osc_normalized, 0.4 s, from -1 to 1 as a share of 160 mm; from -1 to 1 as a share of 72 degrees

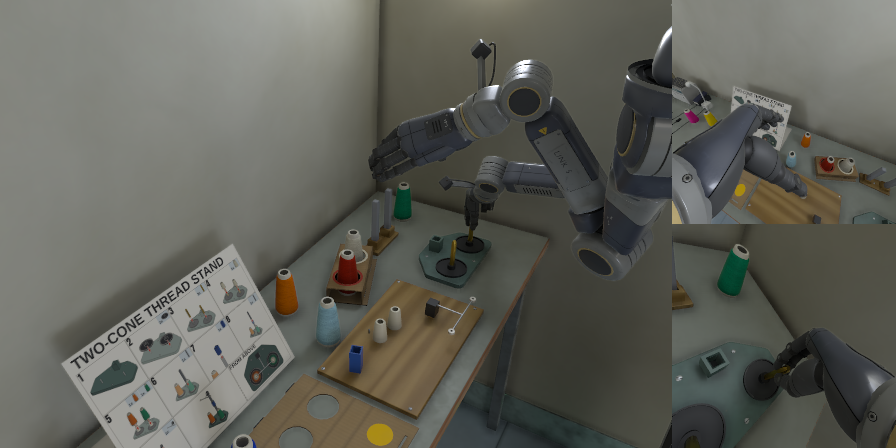R 472 -338 74, 0 -4 -100, 46 -89 4, 1, tips 14 37 124, 24 53 125, 5 53 126, -10 43 56, -22 42 51. L 452 119 452, 44 -41 -80, -73 -69 -4, 96, tips 15 12 123, 21 -106 124, 4 -106 125, -13 -107 122, -28 -104 102. Base. Camera 78 919 865, 47 -71 -53, -84 -54 -2

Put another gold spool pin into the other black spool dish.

[0.006, 0.002, -0.004, 0.003, 0.004, -0.652, 1.00, 0.000, 0.000, 0.000, 0.000, 0.000, 0.000, 0.000, 0.000, 0.000, 0.000, 0.000, 0.000, 0.000, 0.000, 0.000, 0.002, -0.001, -0.001, 0.000, 0.000, 0.000, -1.00, 0.000, 0.000, 0.000, 0.000, 0.000, 0.000, 0.000, 0.000, 0.000, 0.000, 0.000, 0.000, 0.000, 0.000, 0.000, 0.000, 0.000, 0.000]
